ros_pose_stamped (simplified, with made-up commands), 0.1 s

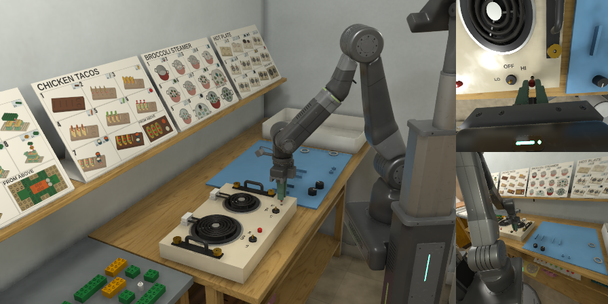R 117 369 99, 0 0 -100, 86 -50 0, 13. Base. Camera -1191 588 830, 92 -3 -39, -4 -100 -3
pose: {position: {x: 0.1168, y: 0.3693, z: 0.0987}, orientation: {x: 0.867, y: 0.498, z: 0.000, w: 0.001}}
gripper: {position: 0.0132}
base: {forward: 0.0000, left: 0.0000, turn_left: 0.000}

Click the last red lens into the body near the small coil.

pose: {position: {x: 0.1171, y: 0.3691, z: 0.0971}, orientation: {x: 0.867, y: 0.498, z: -0.001, w: 0.000}}
gripper: {position: 0.0000}
